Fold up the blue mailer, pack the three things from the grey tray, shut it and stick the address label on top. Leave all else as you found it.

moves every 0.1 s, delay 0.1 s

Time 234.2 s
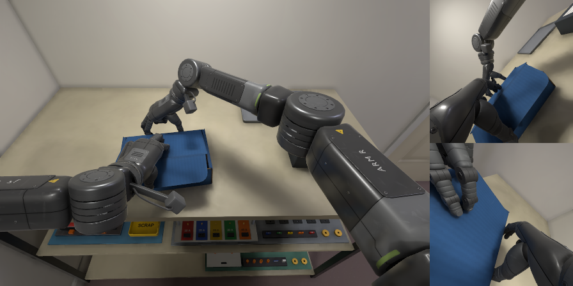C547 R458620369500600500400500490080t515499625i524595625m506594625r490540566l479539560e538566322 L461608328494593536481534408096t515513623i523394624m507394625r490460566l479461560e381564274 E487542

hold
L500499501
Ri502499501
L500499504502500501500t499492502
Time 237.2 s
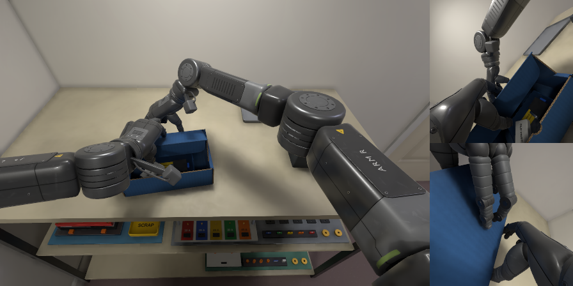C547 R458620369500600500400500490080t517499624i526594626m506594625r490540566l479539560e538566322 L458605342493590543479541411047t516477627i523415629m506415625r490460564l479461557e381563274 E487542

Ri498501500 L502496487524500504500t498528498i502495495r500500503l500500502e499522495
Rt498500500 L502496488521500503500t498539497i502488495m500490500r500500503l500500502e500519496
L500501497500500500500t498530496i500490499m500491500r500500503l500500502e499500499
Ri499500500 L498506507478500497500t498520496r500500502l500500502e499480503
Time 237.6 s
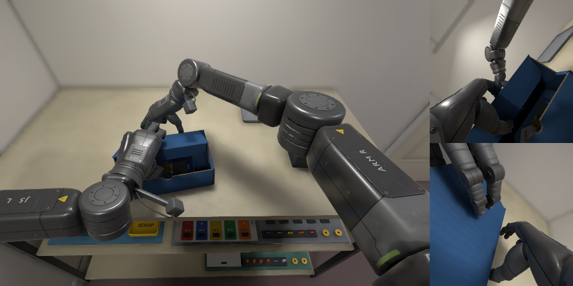C547 R457620369500600501401500490080t516499624i525595625m506594625r490540566l479539560e538566322 L458604338489574567477563426073t516500623i524411624m506413625r490460565l479461558e381570272 E487542

L498507512467500495500t499510498e501470506
L500507510467500494500t499501500r500501500e503472507
L501505506476500495500t498496501r500500499
L501504502484500497500t498492502
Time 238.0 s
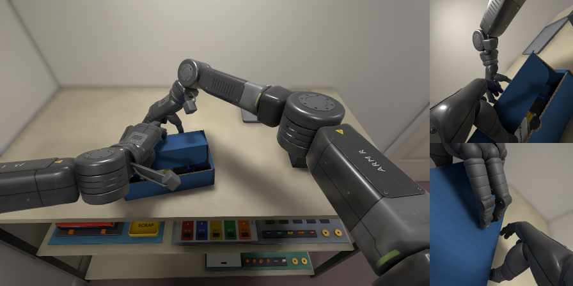C547 R457621369500600500401500490080t515499624i524595625m506594625r490540566l479539560e538566322 L458608341495595532480530407092t515514621i523408625m506408625r490460567l479461560e381560274 E487542

L500504500489500498500t500487504i500504501m500503500
L500506500490500499500t501486504i501508501m500504500r500500498l500500498
L501508500489500499500t501487503r500500497
L501510500488501500500t500489502l500500498
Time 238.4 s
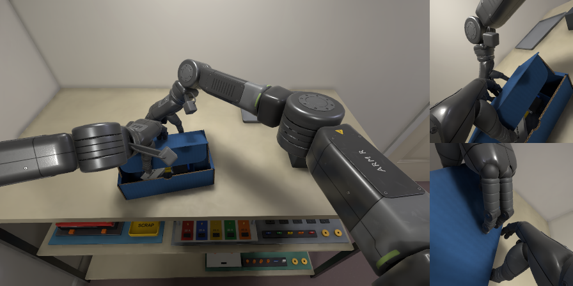C547 R457620369500600501401500490080t515499624i524595625m506594625r490540566l479539560e538566322 L458608342498598519481518404086t515506624i523404625m506407625r490460565l478461559e382558276 E487542

Lt499491501
L501512498493501501500t499491501i501507501l501500499
hold
hold
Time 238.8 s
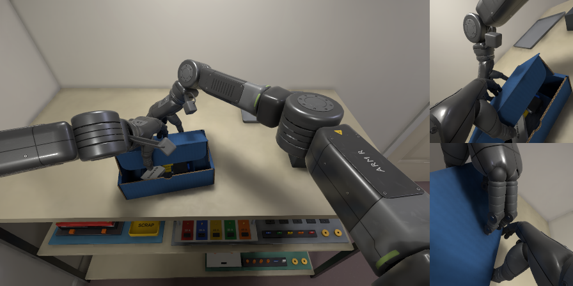C547 R457621369500600501401500490080t515499624i524595625m506594625r490540566l479539560e537566323 L458608342499599515481515403082t516502624i523403625m506406625r490460563l479461557e382557276 E487542

R523490511500499500500 L501509497495501501500r500499499
R545481520500498500500 L501507498496501501500l500500499
R561474520500498500500 L501506498i501508501
R560470508500497500500e547485502
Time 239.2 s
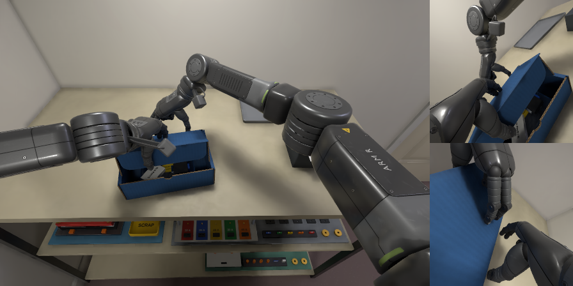C547 R466617373500600501401500489080t515499624i524595625m506594625r490540566l479539560e543565323 L458608342500599516482516403082t516501624i523403624m506406625r490459563l479461557e382558276 E487542

R547459493500497500500e549478499
R530450478e545475496 Lr500500499
R517454461e544478493
R511466449e543483490
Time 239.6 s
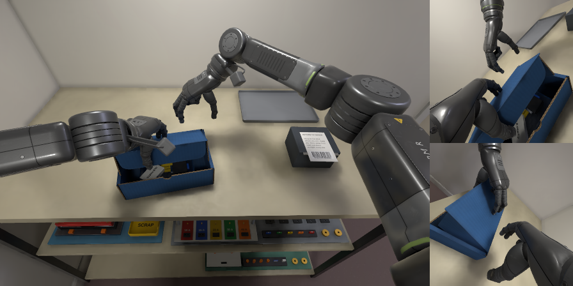C547 R484602371500600501401500485080t515499624i524595625m506594625r490540566l479539560e561557322 L457607342499599516482515403081t516501624i523404624m506406625r490459562l479461556e382557275 E487542

R508486444e540492488 Ll500499499
R507500449e534498488
R504507468 Lr500500499
R501503487
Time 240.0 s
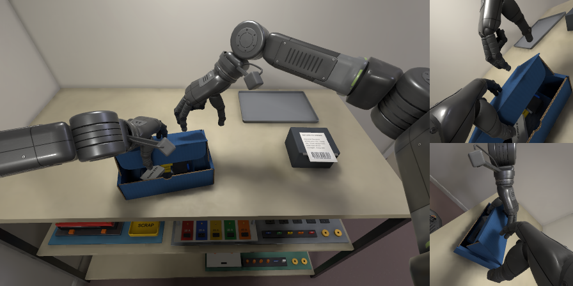C547 R488595349500600501401500485080t515499624i524595625m506594625r490540566l479539560e579553318 L457607342499599515482515403081t516501624i523404624m506406625r490459561l478460555e382557276 E487542

hold
Lt500494501
hold
hold
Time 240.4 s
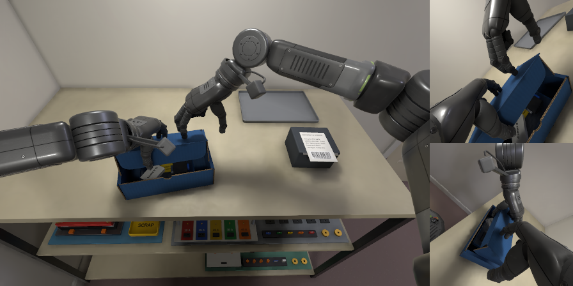C547 R488595348500600501401500485080t515499624i524595625m506594625r490540566l479539560e579553318 L457607342499599515481515403081t516501624i523404624m506406625r490459561l478460555e382557276 E487542

hold
R500500500
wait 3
R501500498500499500500 L502503495503497503500t500497501i500504501m500503500
R501501496 L504499493509494504500t500501500i500501500m500501500e505502505
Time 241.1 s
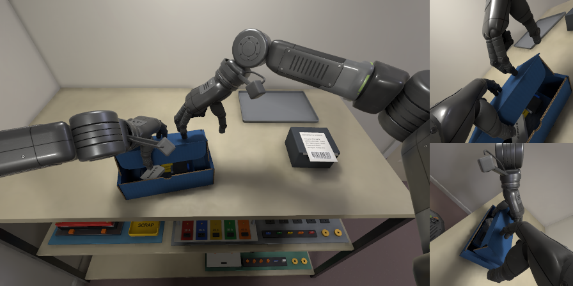C547 R488595348500600501401500485080t515499624i524595625m506594625r490540566l479539560e579553318 L457607342499599516482516403081t516501624i523404624m506406625r490459561l478460555e382558276 E487542

R501504495499499500500 L504497493513496504500i500499500m500498500e505503504
R502506493 L504496494514498504500t500502500i500497500m500496500
R502509492 L503498494511500503500t501501500i500496500m500496500
R502511491 L503499495507500501500t500501500i500496500m500496500
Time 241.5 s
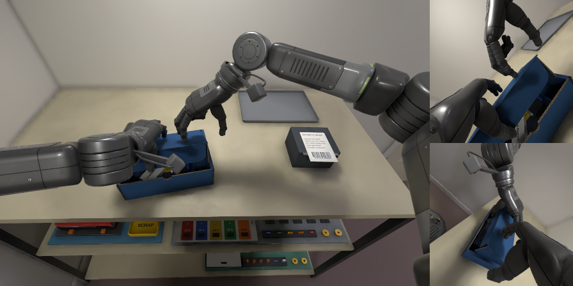C547 R489597346500600500401500484081t515499624i523595625m506594625r490540566l479539560e581555317 L459606340492594533486532406087t516505624i523402625m506405625r490459561l478460555e383560276 E487542

R502513492i501499501 L502499496t499506499i500494500m500492500r500500502l500500501
R501515492 L501498496t499508498m500490500l500501503
R501515493 L502497496t498507498i501496499m500493500
R501514494i501499500 L502496495r500500502l501501503
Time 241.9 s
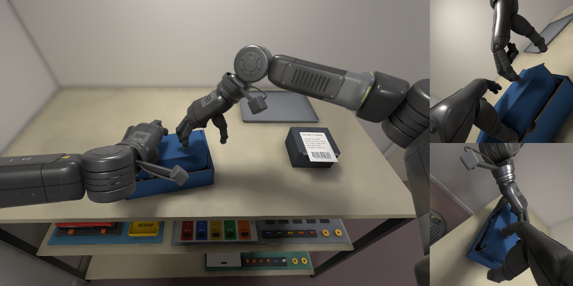C547 R489603343500600500401500484080t515499624i523594626m506594625r490540566l479539560e582557316 L459606338492593537486536408096t516514622i523395624m506395625r490459563l478460557e383561276 E487542

R501509496 Li501499500r500500502
Lt498498500
Lt498497500r500500502
Ri501499500 L500499499t499496501
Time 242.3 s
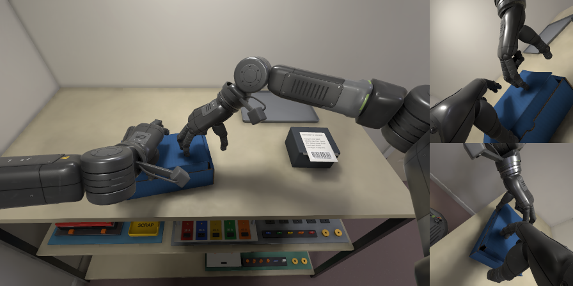C547 R490606342500600500401500484080t515499624i523595625m506594625r490540566l479539560e583558316 L460605338492593537486536408096t515516621i524393624m506394625r490459565l479461559e383560277 E487542

Lt499495501r500501501
Lt499493502
Lt501493502
Ri501499500 L500498499t502493502
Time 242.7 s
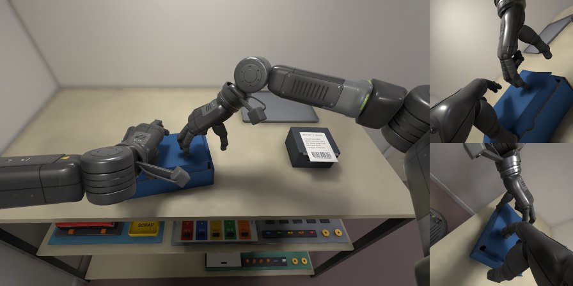C547 R490606342500600500401500484080t515499624i524595625m506594625r490540566l479539560e583558316 L460606338492593537486535408096t515513622i524394624m506394625r490460566l479461559e383560277 E487542

R500501500 L501497494t501494502
R499503501501499500500 L501493489t500495501
R500509500 L495485486
R500513498i500499500 L487477484500501500500t499503500
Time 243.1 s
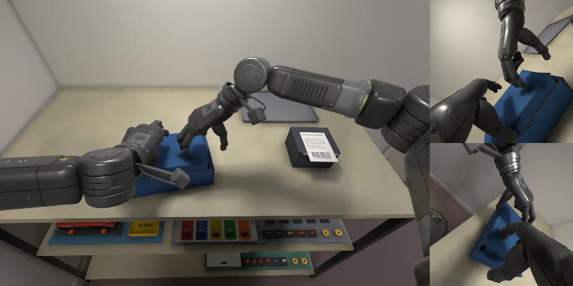C547 R489606342500600500401500484080t515499624i525594625m506594625r490540566l479539560e582559316 L460604336492593537486536408096t516508623i524394624m506394625r490460566l479461559e383560276 E487542

R501516497500500499500 L478476485498503500500t499505500e476481475
R500515497e499503500 L472480487496505499500e472482466
R500512498 L466487490494507498500e469487457
R500507498i499500500 L463493491492509497500e470490452
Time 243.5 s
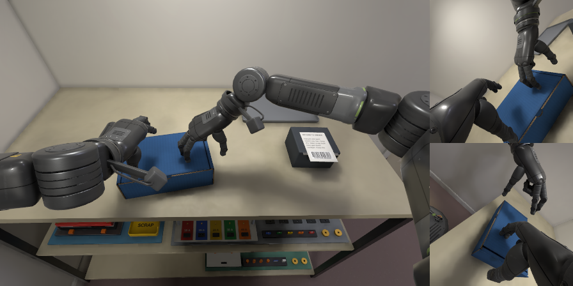C547 R490612342500600500401500483080t515499624i525594625m506595625r490540566l479539560e582561316 L452596330494594535482533407096t515512623i524394624m506394625r490460566l479461559e375554267 E487542

R501497499i499501500 L462496492491510497500e474494452
R502485499 L463496492491510497500e478496454
R511470502 L464496493492510497500e483496458
R521461504 L465496492492510497500
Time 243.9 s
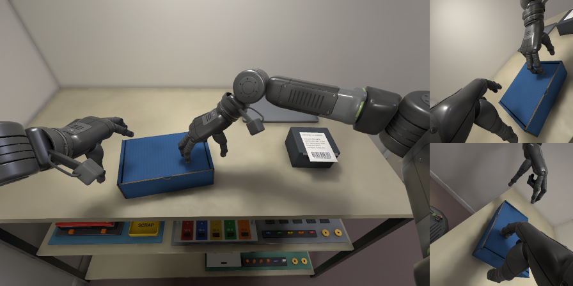C547 R490609342500600500401500483080t515499624i524594625m506594625r490540566l479539560e584559315 L436594326502597522470522407096t515512623i524394624m506394625r490460566l479461559e362550244 E487542

R519470503 L476496494495507498500
R509487500
R502497500
hold
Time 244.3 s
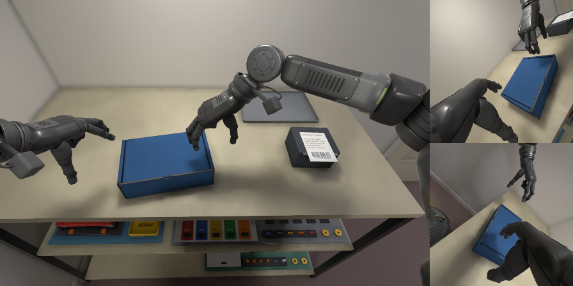C547 R496600343500600500401500483080t515499624i524594625m506594625r490540566l479539560e587556314 L428593325506598517463518409096t515512623i524394624m506394625r490460566l479461559e360550238 E487542

hold
B498501496
B492504483
B484509465
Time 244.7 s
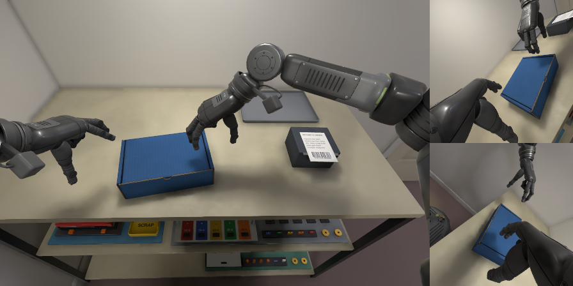C547 R496600343500600500401500483080t515499624i524594625m506594625r490540566l479539560e588556312 L428594324506598516463517409096t515512623i524394624m506394625r490460566l479461559e361550238 E487542

B478512451
B478513449
B481511457
B488506474
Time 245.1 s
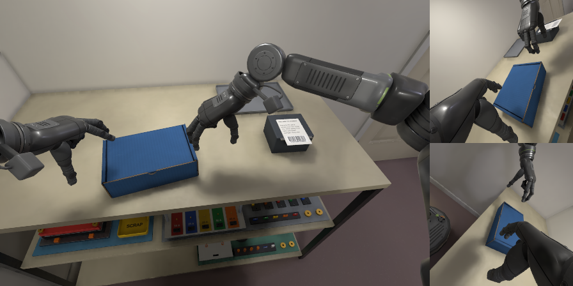C547 R496600343500600501401500483080t515499624i524594625m506594625r490540566l479539560e588556312 L428593324506598517463518409096t515512623i524394624m506394625r490460566l479461559e360550240 E487542

hold
hold
hold
hold
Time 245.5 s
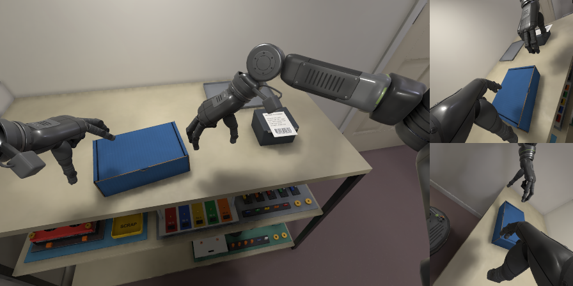C547 R496600343500600500401500483080t515499624i524594625m506594625r490540566l479539560e587556314 L428594324506598516463517409096t515512623i524394624m506394625r490460566l479461559e361550238 E487542

hold
hold
hold
hold
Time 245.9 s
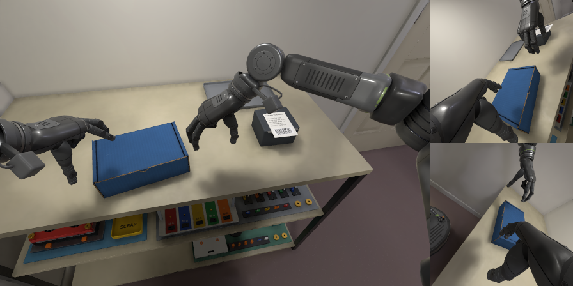C547 R496600343500600500401500483080t515499624i524594625m506594625r490540566l479539560e587556314 L428594324506598516463518409096t515512623i524394624m506394625r490460566l479461559e361550238 E487542

hold
hold
hold
R515497499504510506500t500505500i500494500m500495500 L491485499500497500500
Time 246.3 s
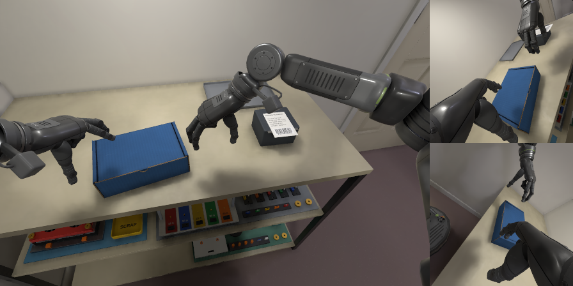C547 R496600343500600500401500483080t515499624i524594625m506594625r490540566l479539560e587556314 L428594324506598516463517409096t515512623i524394624m506394625r490460566l479461559e361550238 E487542

R530495499509520512500t500511500i500489500m500489500 L480476499500494500500
R540494498511525515500t500512500i500487500m500488500 L467490499500490500500
R539494497511525515500t500511500i500488500m500488500 L461513499500487500500
R537495498511525515500t500511500i500488500m500488500 L469519499500490500500
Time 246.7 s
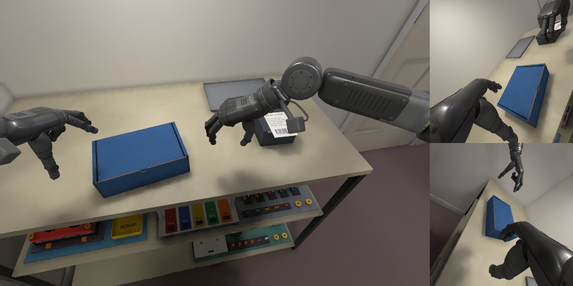C547 R508598344485598516402483513055t515511624i524581625m506582625r490540566l479539560e607558299 L416591325504599517475517405096t515512623i524394624m506394625r490460566l479461559e358551231 E487542

R535496499510524515500t500510500i500495500m500495500
R534496499510523514500t500503500i500495500m500495500
R532497499509522514500t500502500 L501499500
R527498498508518512500t500503500
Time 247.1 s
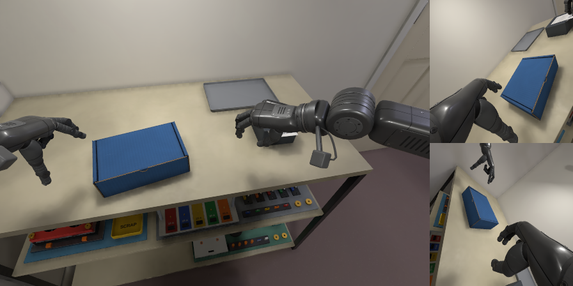C547 R520597344475591534414463536040t515519624i524574625m506574625r490540566l479539560e619559283 L413594325504598517478518404096t515512623i524394624m506394625r490460566l479461559e358552229 E487542

R521499498507515510500t501518496i499491498m500492497r500500497l500500498
R518500499507513508500t500504500i500498500m500498500r500500499l501500500
R517501499506512507500t500497501i500502501m500501501
R517502499506512507500t499492502i501505501r500500501l500500501
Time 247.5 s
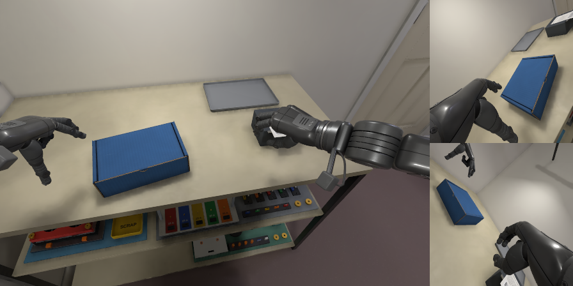C547 R530597344472582549431447549029t515526624i523570625m506570625r490540565l479539559e626558268 L413594325504598517478518404096t515512623i524394624m506394625r490460566l479461559e358552230 E487542

R516503499506512508500r500500501
R516503499507512508500
R516503499507511508500
R519505500508513509500
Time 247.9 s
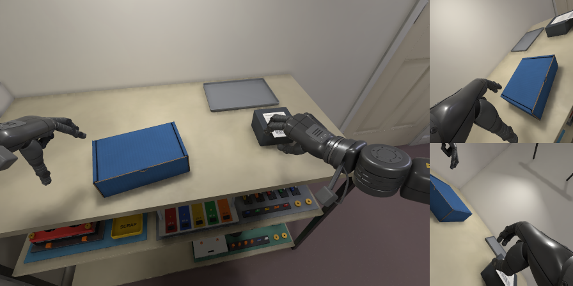C547 R536598344472574561446436554035t515522625i524572625m506572626r490540566l478539560e628557262 L413593325504598517478518404096t515512623i524394624m506394625r490460566l479461559e358552230 E487542

R523509499510516512500
R526511498512519514500
R528512498514521515500
R527516502514520515500
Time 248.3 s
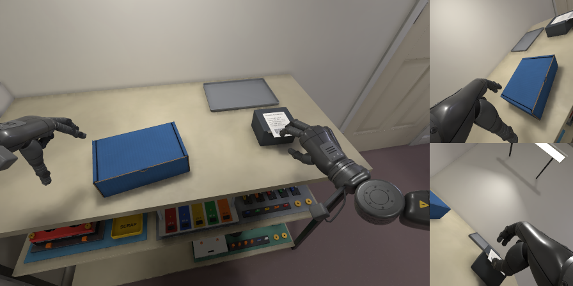C547 R547602344478559578473420553035t515522625i524572625m506572626r490540566l478539560e628558262 L413593325504598517478518404096t515512623i524394624m506394625r490460566l479461559e358552230 E487542

R519525515511517512500
R511529524507512508500
R504520519504506504500
R501507508
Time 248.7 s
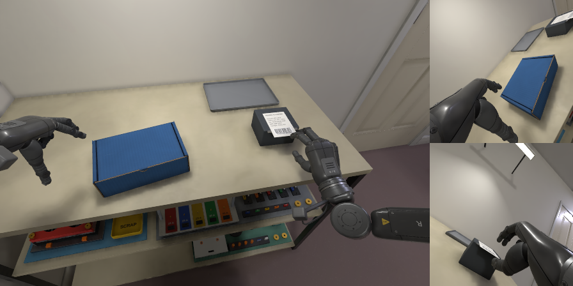C547 R553611351485547587492412546035t515522625i524572625m506572626r490540566l478539560e623568272 L413594325504598517478518404096t515512623i524394624m506394625r490460566l479461559e358552229 E487542

hold
hold
R498504513t500503500i500499500m500498500e495502511
R497509526t500507500i500495500m500495500e491507517
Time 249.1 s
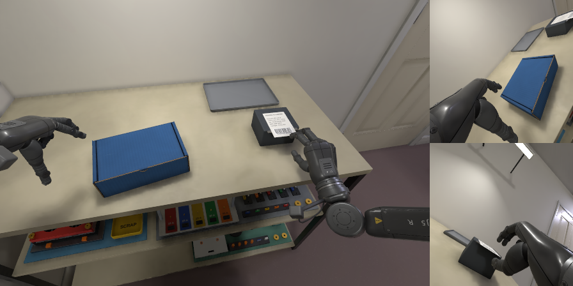C547 R553612353485547587493412546035t515522625i524572625m506572626r490540566l478539560e623569274 L413593325504598517478518404096t515512623i524394624m506394625r490460566l479461559e358552230 E487542

R495509532m500495500
R496506527t500506500i500495500m500494500
R496501521t500505500i500495500m500494500
R497499514t500505500i500495500m500494500
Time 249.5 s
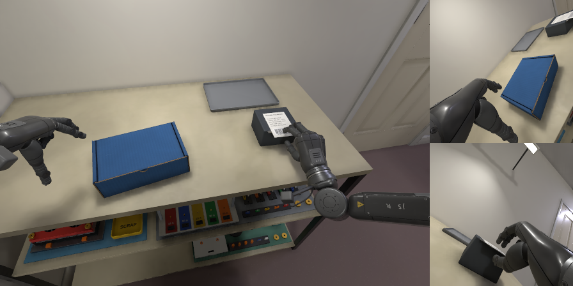C547 R551615363485547587492412546022t515529625i524567625m506566626r490540566l478539560e620572279 L413594325504598517478518404096t515512623i524394624m506394625r490460566l479461559e358552229 E487542

R498499507t500505500i500495500m500494500
Rt500506500i500495500m500494500
R500499500t500506500i500495500m500494500
Rt500506500i500495500m500494500
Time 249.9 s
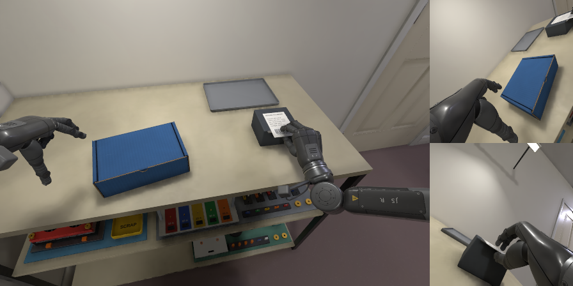C547 R551615366485547587492412546008t515536625i524560625m506558626r490540566l478539560e618573281 L413594325504598517478518404096t515512623i524394624m506394625r490460566l479461559e358552230 E487542

Rt500506500i500495500m500494500
Ri500494500m500497500
Rt500502499i500494500m500499499
R501498499t500506498i499499499m500496498
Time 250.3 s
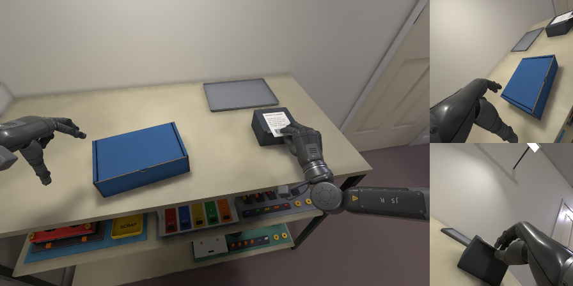C547 R551615366485546587492411546000t515539626i525554626m506555627r490540566l478539560e618573281 L413594325504598517478518404096t515512623i524394624m506394625r490460566l479461559e358552230 E487542

R501496496t501511496i498497498m500493497r500500498l501500498
R502492491t501516494i498495497m499491496r500500497
R502487485t501515494i498493497m499490495l501500497
R503475477m499490495r500500497
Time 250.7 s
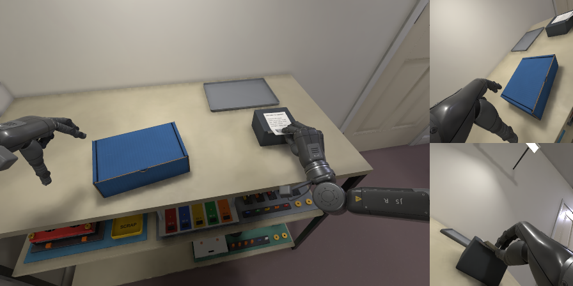C547 R551612363485547587492412546000t515543624i523554625m506554626r490540564l479539558e620571278 L413594325504598517478518404096t515512623i524394624m506394625r490460566l479461559e358552229 E487542

R502459473r500500497l501500497
R493448473498499499500r500500497
R478444479496499499500r500500497l500500498
R462453486495494499500r500500497l500500498
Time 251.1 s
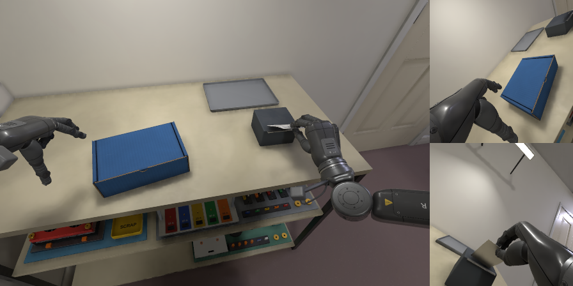C547 R548593353485549586492413548000t515543624i523554625m506553626r490540560l479539555e625563270 L413593325504598517478518404096t515512623i524394624m506394625r490460566l479461559e358552230 E487542

R450465492495486498500
R445479497497478497500r500501498l500501498
R442490500498472498500e490501521
R442498502498468498500
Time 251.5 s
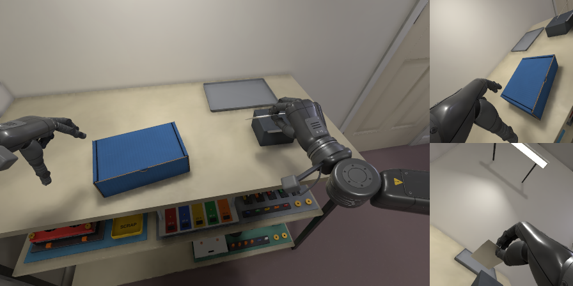C547 R526584351465554576476416549000t515543624i523554625m506553626r491540558l479540552e622563276 L413594325504598517478518404096t515512623i524394624m506394625r490460566l479461559e358552230 E487542

R441501502499466498500r499501499l500501499
R442502503499467497500
R441502503499466497500
R443501503498468498500t500512495r500502499l500501499
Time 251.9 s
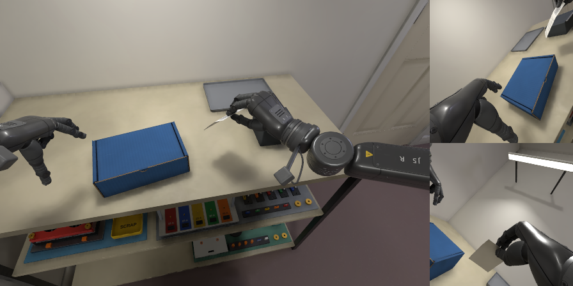C547 R504584351440557556455418535000t515543624i523554625m506553626r490541557l478541552e617565285 L413594325503598517478518404096t515512623i524394624m506394625r490460566l479461559e358552230 E487542

R447503504498470497500
R451504505498473497500
R449504505498472497500
R443502504498469498500
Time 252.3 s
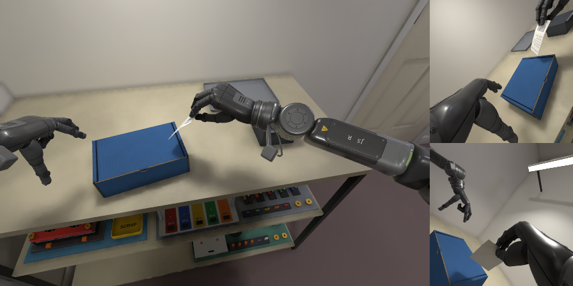C547 R482585351425561527441420516000t515543624i523554625m506552626r490543556l478542551e603580298 L413594325503598517478518404096t515512623i524394624m506394625r490460566l479461559e359552230 E487542

R439501504498467498500
R440501503498468498500
R446500501499471498500
R453500501499475498500
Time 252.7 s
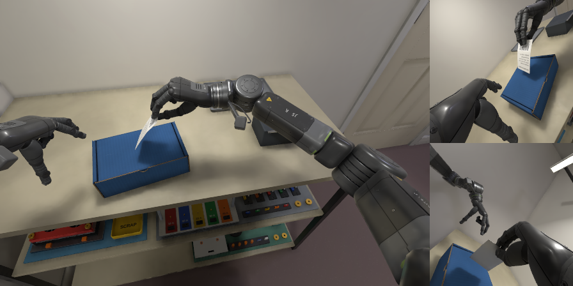C547 R456586351423563486438422488000t515542624i523554625m506552626r490543556l478542551e564589315 L413594325504598517478517404096t515512623i524394624m506394625r490460566l479461559e359552229 E487542

R461500501500479498500
R477500500500487498500
hold
R502500500
